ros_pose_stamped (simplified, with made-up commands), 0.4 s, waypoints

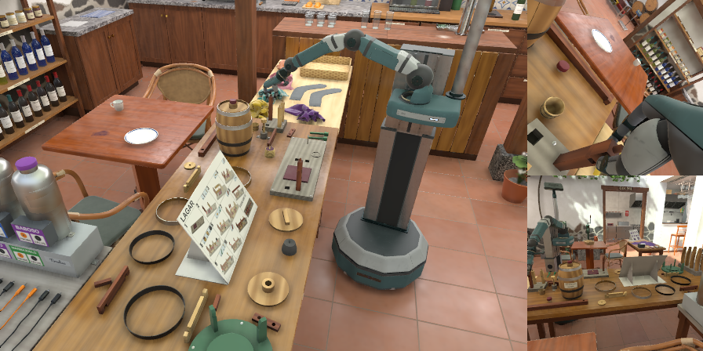R 21 -748 166, -17 -3 -98, 17 -99 0, 8, tips 15 29 125, 16 60 126, 7 43 74. Base. Camera 1879 68 1049, -74 -34 -57, -42 91 0
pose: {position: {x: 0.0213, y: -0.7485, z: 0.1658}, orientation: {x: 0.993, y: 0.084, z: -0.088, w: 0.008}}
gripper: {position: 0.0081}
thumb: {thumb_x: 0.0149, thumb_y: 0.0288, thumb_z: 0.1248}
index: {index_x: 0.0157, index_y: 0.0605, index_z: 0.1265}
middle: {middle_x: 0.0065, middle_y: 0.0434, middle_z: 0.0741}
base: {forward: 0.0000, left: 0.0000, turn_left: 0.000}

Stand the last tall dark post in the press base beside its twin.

pose: {position: {x: 0.0213, y: -0.7486, z: 0.1725}, orientation: {x: 0.993, y: 0.086, z: -0.086, w: 0.008}}
gripper: {position: 0.0000}
thumb: {thumb_x: 0.0173, thumb_y: 0.0481, thumb_z: 0.1184}
index: {index_x: 0.0191, index_y: 0.0417, index_z: 0.1185}
middle: {middle_x: 0.0066, middle_y: 0.0435, middle_z: 0.0696}
base: {forward: 0.0000, left: 0.0000, turn_left: -0.001}
